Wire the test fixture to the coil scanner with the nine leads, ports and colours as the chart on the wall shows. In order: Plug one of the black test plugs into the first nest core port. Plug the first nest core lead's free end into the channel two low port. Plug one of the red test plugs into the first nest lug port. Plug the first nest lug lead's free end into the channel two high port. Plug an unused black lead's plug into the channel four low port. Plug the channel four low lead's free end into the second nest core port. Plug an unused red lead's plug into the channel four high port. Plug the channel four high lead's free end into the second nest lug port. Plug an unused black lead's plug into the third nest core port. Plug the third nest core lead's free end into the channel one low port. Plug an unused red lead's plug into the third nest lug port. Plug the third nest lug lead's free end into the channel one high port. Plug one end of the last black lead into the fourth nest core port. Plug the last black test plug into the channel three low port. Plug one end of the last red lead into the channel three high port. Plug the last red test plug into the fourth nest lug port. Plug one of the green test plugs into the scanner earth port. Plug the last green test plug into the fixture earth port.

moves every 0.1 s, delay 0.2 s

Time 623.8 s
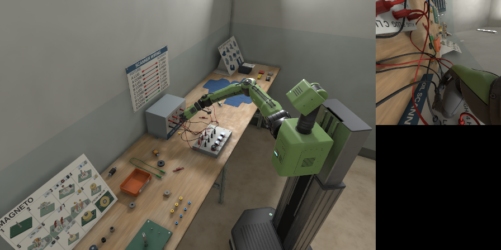C537 R485732581432567529453491412001t518535606i519556608m506545563r490544556e592668582

R497501501507500498500
R498501501505500498500
R498500501503500499500
hold
R500500500501500500500
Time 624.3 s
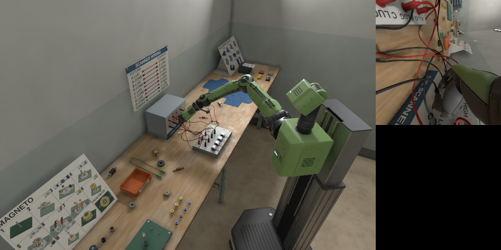C537 R483732581434565538454506411001t518535606i519556608m506545563r490544556e588663580

hold
hold
R500500500501500499500
R499500501503500499500
hold
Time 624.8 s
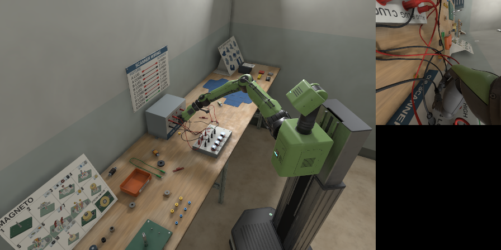C537 R483732582434564539454507411001t518535606i519556608m506545563r490544556e587662579

hold
Rt501511494i502489493
Rt501513493i502487492
Rt501512494i500488493
Rt500509496i496491495
